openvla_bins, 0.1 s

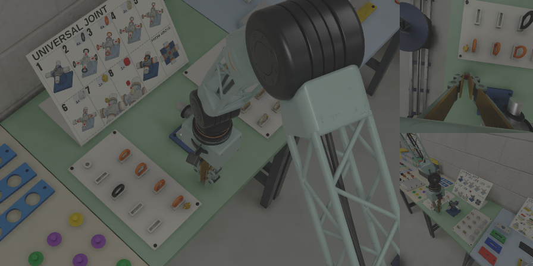R 18 113 1476, -4 52 86, -73 -60 33, 12. Base. Camera 1359, 3 -51 -86

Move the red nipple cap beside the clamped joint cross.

128 128 128 128 128 128 11 128 128 128
